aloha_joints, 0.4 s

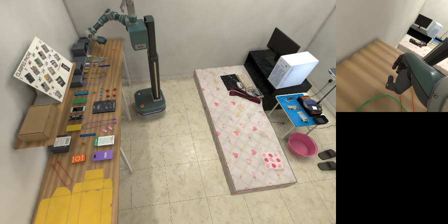R joints 87 60 -113 83 -89 108 27, 411 -441 72, -4 -33 -94, -100 -3 5, 12, tips 18 28 106, 17 65 108, 6 44 74, -10 41 66, -21 39 59. Torso joints 701. Base. Camera 189 1653 1305, -16 -58 -80, -96 27 -1
[1.520, 1.049, -1.966, 1.451, -1.557, 1.893, 0.479, 0.12, 0.018, 0.028, 0.106, 0.017, 0.065, 0.108, 0.006, 0.044, 0.074, -0.010, 0.041, 0.066, -0.021, 0.039, 0.059, 0.701, 0.000, 0.000, 0.000]

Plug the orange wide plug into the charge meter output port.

[1.451, 1.116, -1.888, 1.373, -1.261, 1.886, 0.883, 0.12, 0.017, 0.028, 0.106, 0.017, 0.065, 0.108, 0.006, 0.044, 0.075, -0.010, 0.041, 0.066, -0.021, 0.039, 0.059, 0.701, 0.000, 0.000, 0.000]
